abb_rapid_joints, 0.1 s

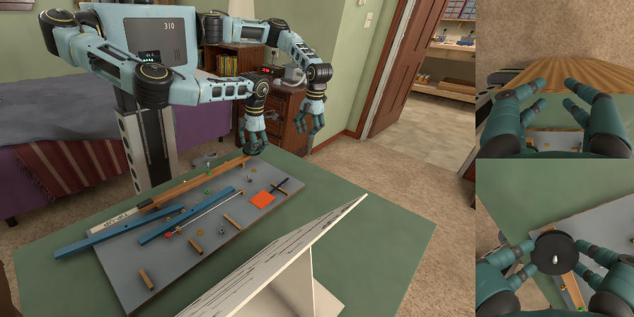R joints 67 -18 -90 60 67 -85 100, 385 172 844, 0 0 -100, 94 -35 0, 52, tips 19 -34 118, 19 34 118, -19 34 118, -19 -34 118. L joints 88 71 -106 94 -92 72 24, 463 401 868, 0 0 -100, 100 1 0, 26, tips 18 21 131, 19 -21 131, -19 -20 131, -19 21 131. Torso joints 709. Base. Camera 883 -379 1274, -60 58 -54, 68 73 3
T_ROB_R: MoveAbsJ [67.0,-18.3,-89.7,60.3,67.2,-85.4,99.6], vmax, fine, tool0;
T_ROB_R: g_MoveTo 51.7;
T_ROB_R: Set_thumb [18.6,-33.9,117.8];
T_ROB_R: Set_index [18.6,34.1,118.1];
T_ROB_R: Set_middle [-18.6,33.8,117.9];
T_ROB_R: Set_ring [-18.6,-33.7,118.1];
T_ROB_L: MoveAbsJ [87.7,71.4,-105.8,94.2,-92.4,72.0,23.9], vmax, fine, tool0;
T_ROB_L: g_MoveTo 25.6;
T_ROB_L: Set_thumb [18.5,21.3,130.9];
T_ROB_L: Set_index [18.6,-20.5,130.8];
T_ROB_L: Set_middle [-18.6,-20.5,130.9];
T_ROB_L: Set_ring [-18.6,20.6,131.1];
Set_torso [709.1];
Set_base [0.0,0.0,0.0];

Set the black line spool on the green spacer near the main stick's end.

T_ROB_R: MoveAbsJ [67.0,-18.2,-89.8,60.4,67.2,-85.3,99.6], vmax, fine, tool0;
T_ROB_R: g_MoveTo 37.1;
T_ROB_R: Set_thumb [18.6,-30.4,117.3];
T_ROB_R: Set_index [18.6,27.8,117.1];
T_ROB_R: Set_middle [-18.6,27.5,117.0];
T_ROB_R: Set_ring [-18.6,-26.3,116.2];
T_ROB_L: g_MoveTo 26.2;
T_ROB_L: Set_thumb [18.5,21.5,130.9];
T_ROB_L: Set_index [18.6,-20.2,130.9];
T_ROB_L: Set_middle [-18.6,-20.1,131.2];
T_ROB_L: Set_ring [-18.6,20.1,131.4];
Set_base [0.1,0.0,0.0];
